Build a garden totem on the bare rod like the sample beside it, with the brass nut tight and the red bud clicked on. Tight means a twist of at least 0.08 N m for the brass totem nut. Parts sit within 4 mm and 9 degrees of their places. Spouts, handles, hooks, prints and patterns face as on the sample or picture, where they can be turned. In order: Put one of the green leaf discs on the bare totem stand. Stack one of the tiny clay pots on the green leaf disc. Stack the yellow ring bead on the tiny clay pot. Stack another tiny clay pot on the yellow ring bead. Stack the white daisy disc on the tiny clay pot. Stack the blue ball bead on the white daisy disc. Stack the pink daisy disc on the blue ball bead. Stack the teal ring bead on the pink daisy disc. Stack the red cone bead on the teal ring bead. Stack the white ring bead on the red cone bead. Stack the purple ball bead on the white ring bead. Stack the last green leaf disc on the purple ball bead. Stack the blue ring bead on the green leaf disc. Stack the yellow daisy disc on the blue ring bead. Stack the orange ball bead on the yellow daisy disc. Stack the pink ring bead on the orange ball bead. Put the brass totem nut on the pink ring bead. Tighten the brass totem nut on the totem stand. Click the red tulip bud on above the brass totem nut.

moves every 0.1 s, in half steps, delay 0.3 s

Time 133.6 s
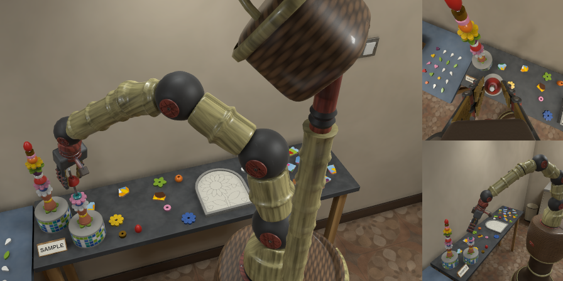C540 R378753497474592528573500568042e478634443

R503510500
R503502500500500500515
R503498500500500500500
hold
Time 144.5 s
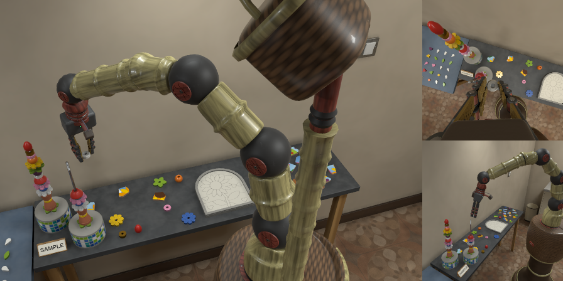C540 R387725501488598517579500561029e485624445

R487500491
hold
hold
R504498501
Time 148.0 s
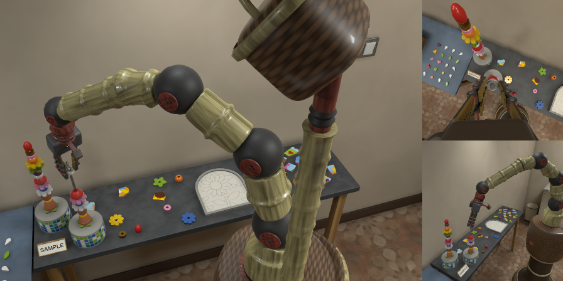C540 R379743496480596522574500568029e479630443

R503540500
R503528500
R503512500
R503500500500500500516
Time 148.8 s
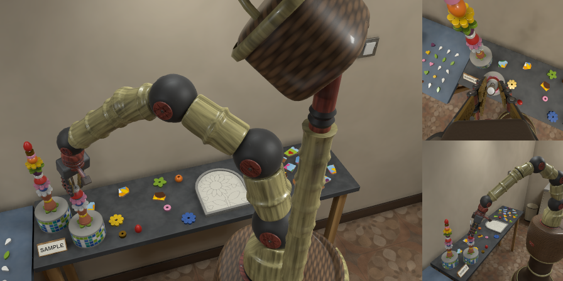C540 R379759496476594526574500568029e476635444

hold
hold
hold
hold
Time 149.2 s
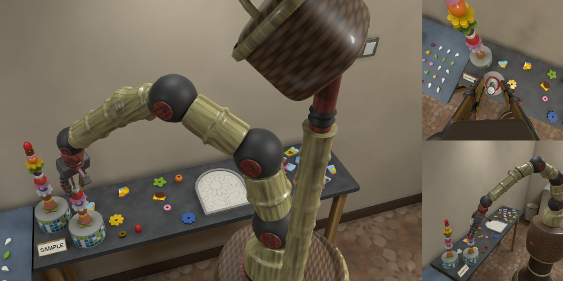C540 R379759496476594526574500567043e476635444

hold
R520488480
R537478463
R549472456
R554476462
R564484484500498500500
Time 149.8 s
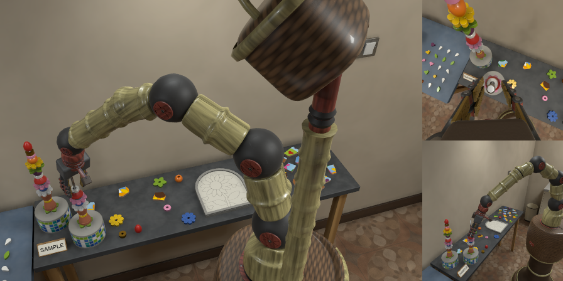C540 R380759494476594526574500568045e477634443

R579492510
R594500535
R602504547
R605508550
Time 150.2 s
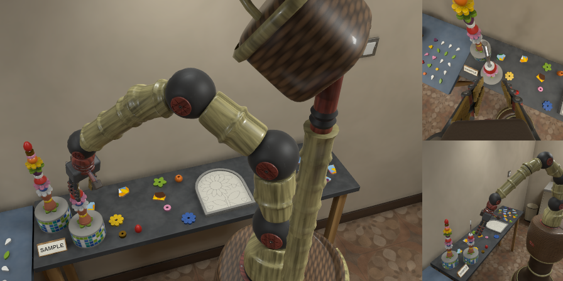C540 R391754487475593526573500568045e487627438

R604510551
R601510551500498497500
R600512553
R600516553
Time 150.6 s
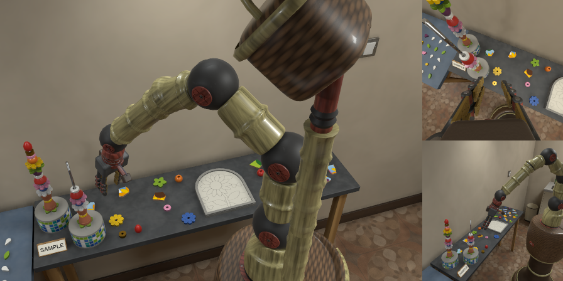C540 R415755497475593526573501568045e502621440

R600518553
R600518553
R600518553
R601520551
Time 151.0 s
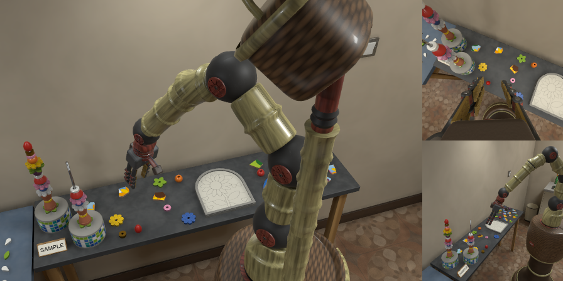C540 R434758506475594525572501569045e508620442

R601524551
R603524550501500498500
R601524548
R601524548
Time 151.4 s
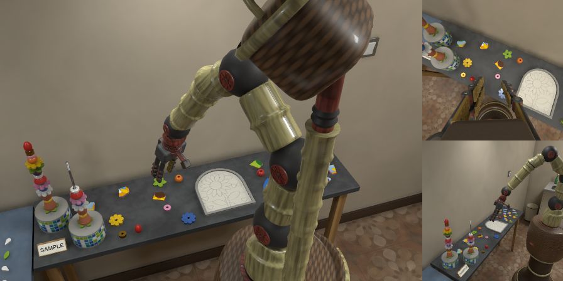C540 R455763517475594525572501569045e515620446

R601526548501500498500
R601526548
R601526548
R600526547500500497500
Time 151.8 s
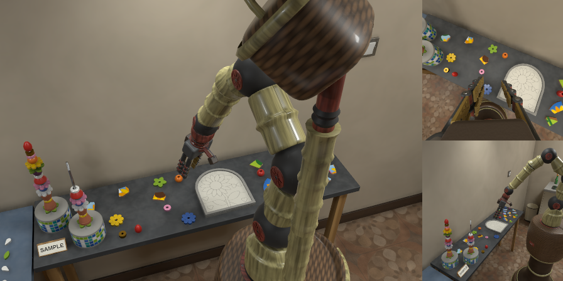C540 R476769528475594525572501569045e522624450

R592526543
R559516527
hold
hold
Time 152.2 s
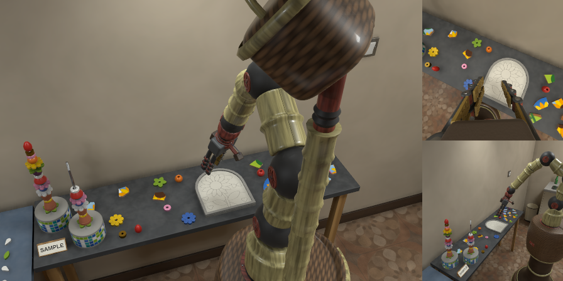C540 R500775540475594524572501570045e531632458

hold
R501496498
hold
R523502510
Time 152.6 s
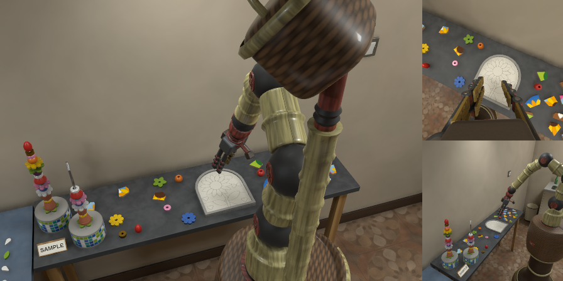C540 R505777542476594525572500570045e532632458

R561514527
R591524542
R602526547
R602524547
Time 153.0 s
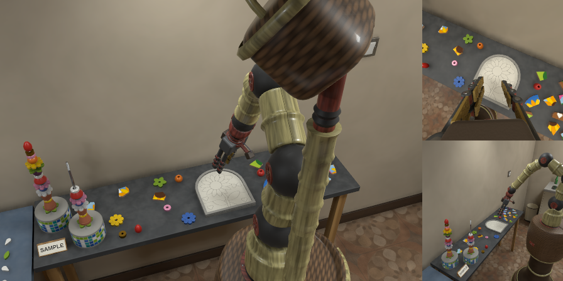C540 R508778544476594525572500570045e534634461

R599522544
R599522544
R599524544
R601524546
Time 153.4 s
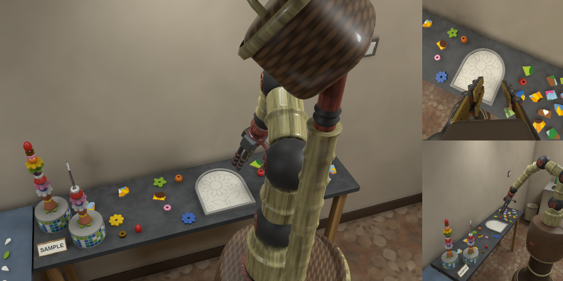C540 R526783553475594524572501570045e540640467

R601522548
R601520546
R599522544
R601522546
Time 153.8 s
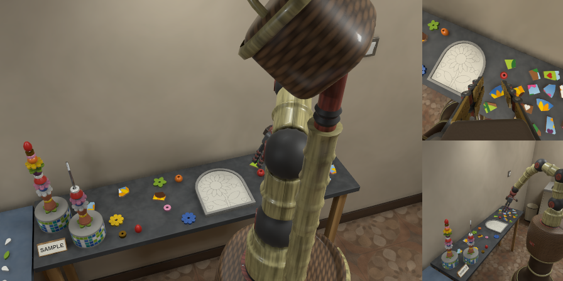C540 R550790564475594524572501570045e553649479

R601522546
R600520547
R598520546
R598522546
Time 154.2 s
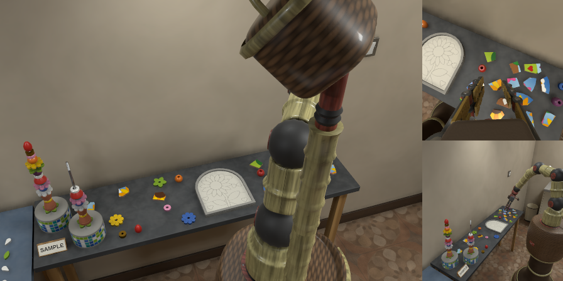C540 R569794573475594524572501570045e562656485

R598522546
R597522547
R598522549
R592524546
